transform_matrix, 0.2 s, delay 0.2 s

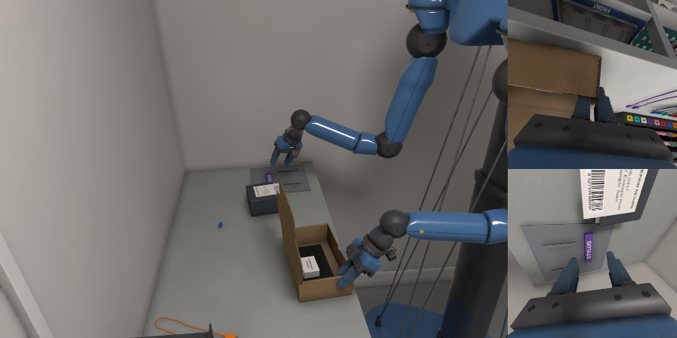R 521 -412 143, 35 -28 -89, 93 24 29, 52. L 431 173 61, 62 3 -79, -5 100 0, 13. Base. Camera 678 952 885, -3 -87 -49, -99 8 -8
right matrix: -0.134 0.928 0.349 0.521 0.929 0.241 -0.282 -0.412 -0.346 0.286 -0.894 0.143; gripper: 0.052
left matrix: -0.787 -0.046 0.615 0.431 -0.036 0.999 0.029 0.173 -0.616 0.001 -0.788 0.061; gripper: 0.013
base: 0.000 0.000 0.000

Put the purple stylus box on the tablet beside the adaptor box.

right matrix: -0.042 0.997 0.062 0.551 0.983 0.052 -0.177 -0.480 -0.180 0.054 -0.982 0.091
left matrix: -0.788 -0.048 0.613 0.431 -0.036 0.999 0.033 0.173 -0.614 0.004 -0.789 0.057; gripper: 0.010
